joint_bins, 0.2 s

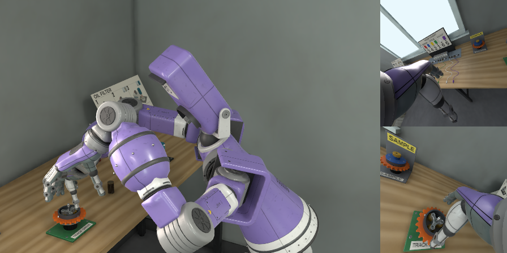R joints 131 26 -104 98 63 -99 125, 575 -118 118, 6 0 -100, 61 -79 4, 96, tips 14 -12 123, 24 105 124, 7 106 126, -10 42 61. L joints 136 67 -56 108 86 -105 38, 463 309 380, 0 0 -100, -100 0 0, 96, tips 15 12 123, 21 -106 124, 4 -106 125, -13 -107 122. Torso joints 359. Base. Camera 267 1314 933, -7 -93 -36, -100 7 1

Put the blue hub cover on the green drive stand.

128 128 129 129 128 127 128 255 128 128 128 128 128 128 128 128 128 128 127 131 128 128 128 128 128 128 128 255 128 128 128 128 128 128 128 128 128 128 128 128 128 128 128 128
